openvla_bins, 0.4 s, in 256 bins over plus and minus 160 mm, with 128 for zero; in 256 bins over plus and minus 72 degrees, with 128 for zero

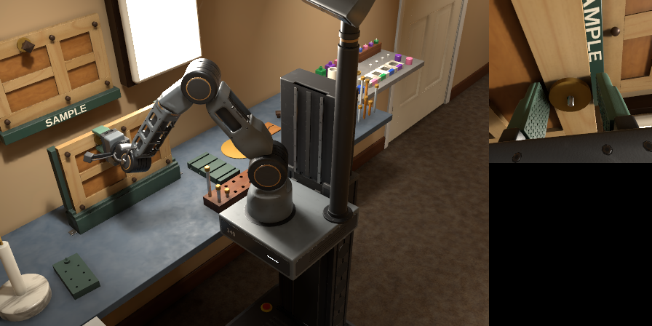R -454 -77 1674, -71 -38 60, -4 -83 -56, 54. Base. Camera 1964, -5 -83 -56

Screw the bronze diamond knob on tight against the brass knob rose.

138 133 120 128 128 127 145 128 128 128
